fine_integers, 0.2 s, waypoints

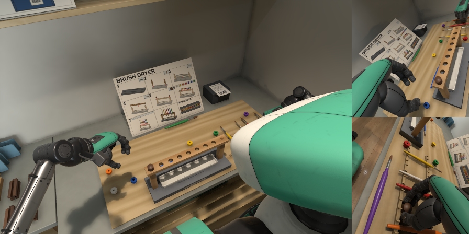R 438 -431 27, 0 0 -100, 27 96 0, 17, tips 15 28 125, 24 60 126, 6 61 126, -10 41 66, -21 39 60. L 441 244 249, 0 -24 -97, -70 70 -17, 34, tips 14 -22 124, 24 -71 125, 7 -71 125, -10 -40 65, -22 -39 60. Base. Camera -1 247 763, 68 -30 -66, -44 -89 -5
43763,-43087,2748,4258,31116,-10,1727,1508,2816,12469,2403,6019,12605,617,6067,12568,-987,4054,6626,-2147,3922,5976,44127,24374,24932,11391,-28146,3401,3371,1437,-2219,12399,2364,-7101,12507,654,-7079,12493,-976,-3969,6540,-2161,-3923,5980,0,0,0

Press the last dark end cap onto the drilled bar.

43763,-42890,4614,4542,31165,-29,0,1608,4416,12069,2303,5319,12405,617,5667,12368,-987,4054,6326,-2047,3922,5676,44127,24361,24936,11391,-28147,3398,3358,1446,-2293,12403,2364,-7075,12502,606,-7066,12488,-979,-3986,6506,-2142,-3924,5984,-2,0,1
